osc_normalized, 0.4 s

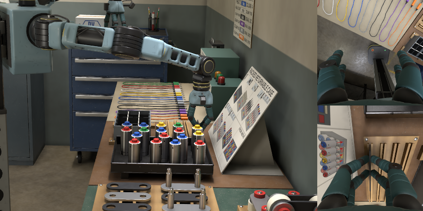R 559 -408 68, 0 0 -100, -91 42 0, 0, tips 19 -8 131, 19 7 132, -19 7 131, -19 -8 132. L 464 174 337, 0 0 -100, 0 -100 0, 112, tips 19 66 131, 19 -66 131, -19 -66 131, -19 66 131. Base. Camera -364 -1911 603, 43 86 -26, 90 -44 3

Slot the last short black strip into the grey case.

[0.001, 0.001, 0.130, 0.000, 0.000, 0.000, 1.00, 0.000, 0.045, -0.026, 0.000, -0.068, -0.044, 0.000, -0.073, -0.048, 0.000, 0.075, -0.044, 0.002, 0.000, -0.001, 0.000, 0.000, 0.000, -1.00, 0.000, 0.000, 0.000, 0.000, 0.000, 0.000, 0.000, 0.000, 0.000, 0.000, 0.000, 0.000, 0.000, 0.000, 0.000]
